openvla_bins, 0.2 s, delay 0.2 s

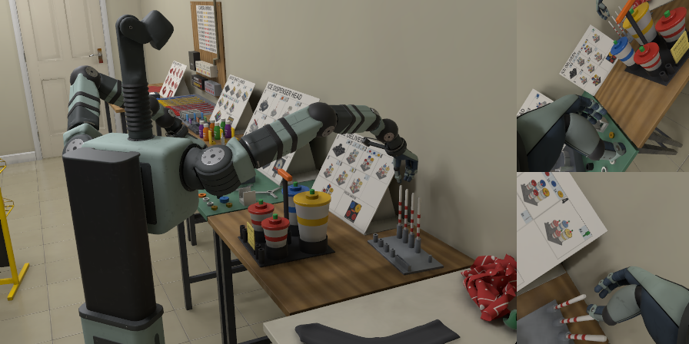R 455 22 1799, 4 95 32, 83 -21 51, 21, tips 13 22 104, 20 56 106, 5 56 106, -8 34 55. L -210 -27 2009, 5 94 33, -97 13 -22, 54, tips 13 -6 104, 18 -72 106, 3 -73 105, -10 -73 102. Base. Camera 813, -5 -95 -31

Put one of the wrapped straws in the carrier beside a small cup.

127 128 128 128 128 128 67 128 128 128 128 128 128 128 128 128 128 128 128 128 128 128 128 128 128 171 128 128 128 128 128 128 128 128 128 128 128 128 128 128 128
